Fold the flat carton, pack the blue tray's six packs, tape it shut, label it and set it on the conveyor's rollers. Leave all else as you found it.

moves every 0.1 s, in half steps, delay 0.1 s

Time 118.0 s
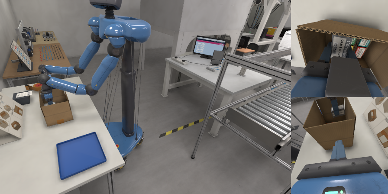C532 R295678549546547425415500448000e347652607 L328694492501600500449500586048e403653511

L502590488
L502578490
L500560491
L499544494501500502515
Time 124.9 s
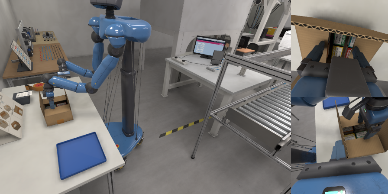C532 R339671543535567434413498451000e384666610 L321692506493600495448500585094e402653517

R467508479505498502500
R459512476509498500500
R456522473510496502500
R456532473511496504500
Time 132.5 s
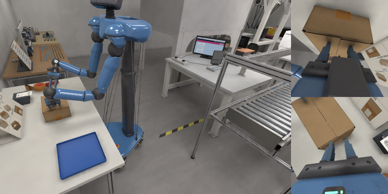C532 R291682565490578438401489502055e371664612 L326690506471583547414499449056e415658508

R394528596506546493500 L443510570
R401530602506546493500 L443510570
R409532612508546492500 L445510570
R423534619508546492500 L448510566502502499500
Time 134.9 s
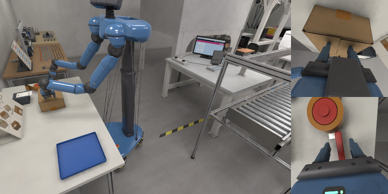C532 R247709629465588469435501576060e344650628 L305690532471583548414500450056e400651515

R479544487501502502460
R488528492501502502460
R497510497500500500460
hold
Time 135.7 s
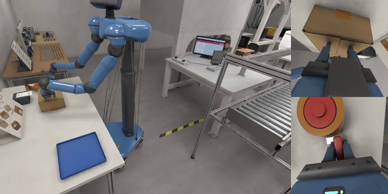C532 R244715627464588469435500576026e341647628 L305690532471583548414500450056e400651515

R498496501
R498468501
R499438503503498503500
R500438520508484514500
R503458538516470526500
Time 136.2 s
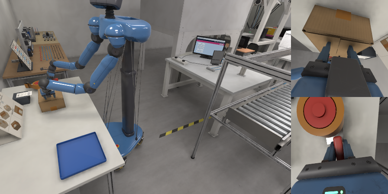C532 R244706629463588472431494572026e344649628 L305690532472583548414500450056e400651515

R499484548521462534500
R496504550526458539500
R491508545526456539500
R487500541526456539500
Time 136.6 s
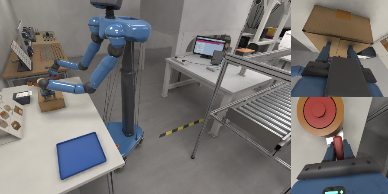C532 R244705639448582474418462543026e350653630 L305690532472583548414500450056e400651515

R485494535526456539500
R482486528526456539500
R481478517526456539500
R481474512528456540500
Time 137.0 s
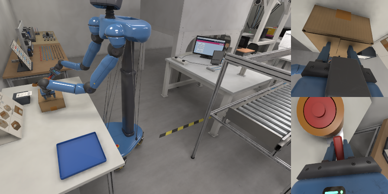C532 R240702645435570470426433506026e352654633 L305690532471583548414500450056e400651515

R485472505530456539500
R486470497532456538500
R487464486533456540500
R492458477531456541500
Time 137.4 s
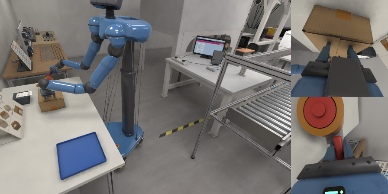C532 R238694645428557461453418468026e352653635 L305690532471583548414500450056e400651515

R499450468528454538500
R507442460525454537500
R513442451526456539500
R523444442526456539500
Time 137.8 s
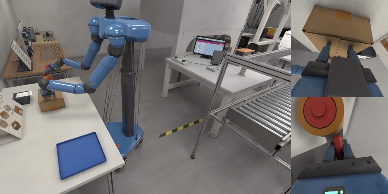C532 R240681635429545446498423437026e354655634 L305690532472583548414500450056e400651515

R534448428525456537500
R543454418523458533500
R548464416519464529500
R545472424515470524500
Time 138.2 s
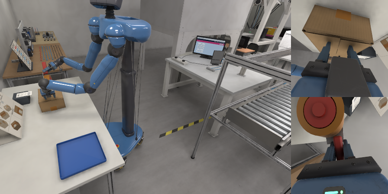C532 R248672619435540435532437429026e360659629 L305690532472583548414500450056e400651515

R528486453509482516500
hold
R498500501
hold
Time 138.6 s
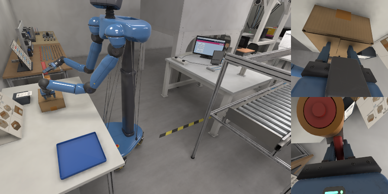C532 R251670613437538432542443429026e362660627 L305690532472583548414500450056e400651515

R498500501499500498500
R500500500
R506498493
R513496479497500499500
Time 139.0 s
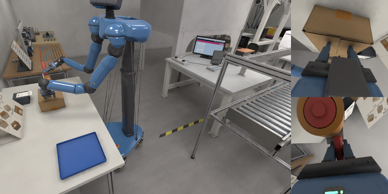C532 R252670613438539432542443429026e363660627 L305690532472583548414500450056e400651515

R516494471
R517498473
R514496481
R506492489
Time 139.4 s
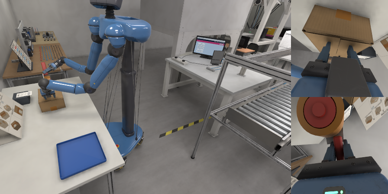C532 R255669608437539433542445428026e367662624 L305690532472583548414500450056e400651515

R505476487497498499500 L498510505
R510448478505498502500
R517426469514500507500
R521416463519500514500
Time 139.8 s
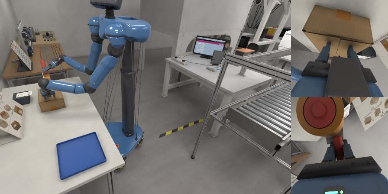C532 R257660605435542437544454423026e368662623 L305690532472583548414500450056e400651515

R523418457522498516500
R524428455524498516500
R526448454522498515500
R527470456522498515500
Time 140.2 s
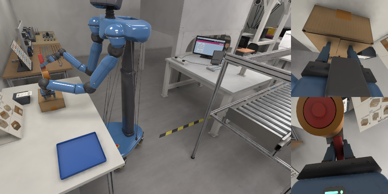C532 R263644594429546446549477416026e369663619 L305690532472583548414500450056e400651515

R525488457518500512500
R521498463513500510500
R525502457513498510500 L500510504500500500460
R534500442517498510500 L500510504500500500460
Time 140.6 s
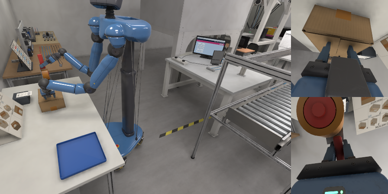C532 R268643586426546451551489414026e374665615 L305690532472583548414500450056e400651515

R545500424520500511500 L501502506498502505460
R554500409523500512500 L503490507495508518500
R558502403523500514500 L509480511490514537500
R559504405523498512500 L515472513485522557460
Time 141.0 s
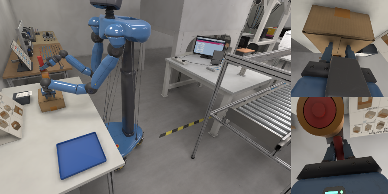C532 R280641565421546460550511414026e382666611 L306687534459578546412479457022e406655517

R559506409520498511500 L520476515482528569471
R555508411519498509500 L521486517478530575500
R552510410519498509500 L519494518477532578500
R550510410517500510500 L518498516479532577500
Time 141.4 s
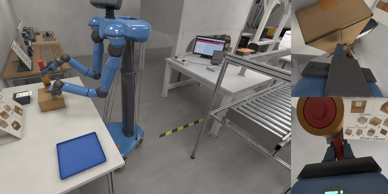C532 R291642548417545466549526417026e386666607 L311684537435558548427434480000e427664519

R550512415517500510500 L517502514481528572500
R547514418517498508500 L516508513483526566500
R546514421517498508500 L516512513482524560500
R547516418515498509500 L516520511484522553500
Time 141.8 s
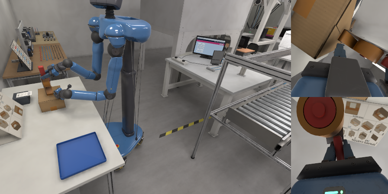C532 R302643528413542473545544422026e387666600 L315686541423526558471404505000e438666520

R550518415515500509500 L512528508487518545500
R550518415516500506500 L506526504494510527500
R549518418513498505500 L501518502
R547516423511498506500 L498512501
